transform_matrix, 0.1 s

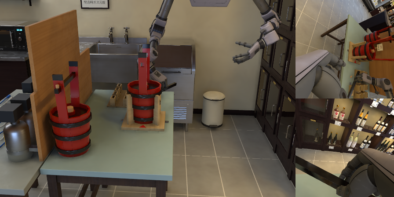R 261 -284 90, -23 11 -97, 47 88 -1, 10, tips 15 30 124, 21 55 126, 5 55 125, -11 40 59, -27 36 54. L 278 163 362, -30 -95 -8, -72 17 67, 96, tips 15 12 123, 26 -105 124, 5 -106 125, -16 -106 122, -40 -102 103. Base. Camera 2235 -169 795, -93 -10 -37, -11 99 0
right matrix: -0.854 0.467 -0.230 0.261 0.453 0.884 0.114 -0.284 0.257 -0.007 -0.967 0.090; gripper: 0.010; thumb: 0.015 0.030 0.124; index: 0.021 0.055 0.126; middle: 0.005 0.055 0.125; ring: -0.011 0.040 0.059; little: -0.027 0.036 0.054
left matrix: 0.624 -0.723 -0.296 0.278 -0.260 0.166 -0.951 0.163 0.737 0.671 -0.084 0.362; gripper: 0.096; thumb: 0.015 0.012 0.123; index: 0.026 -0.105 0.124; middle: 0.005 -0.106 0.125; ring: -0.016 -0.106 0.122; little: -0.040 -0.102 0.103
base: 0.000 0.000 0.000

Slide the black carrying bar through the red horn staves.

right matrix: -0.713 0.674 -0.193 0.261 0.648 0.739 0.186 -0.285 0.268 0.008 -0.963 0.118; gripper: 0.000; thumb: 0.021 0.068 0.106; index: 0.019 0.032 0.115; middle: 0.005 0.037 0.114; ring: -0.011 0.040 0.058
left matrix: 0.624 -0.723 -0.296 0.278 -0.259 0.165 -0.952 0.163 0.737 0.670 -0.084 0.362
